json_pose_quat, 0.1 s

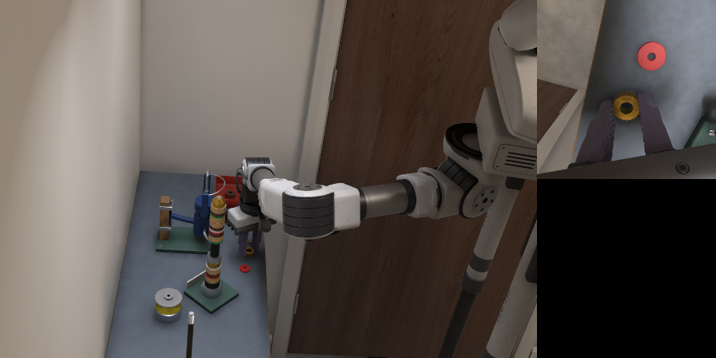R 669 -110 24, -1 0 -100, 77 64 0, 24. Camera 544 1287 1189, 6 -82 -56, -98 -14 10
{"arm": {"position": [0.669, -0.110, 0.024], "rotation": [0.004, -0.423, -0.906, 0.000], "gripper": 0.024}}

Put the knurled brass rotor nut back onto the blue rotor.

{"arm": {"position": [0.671, -0.110, 0.065], "rotation": [0.004, -0.415, -0.910, 0.000], "gripper": 0.000}}
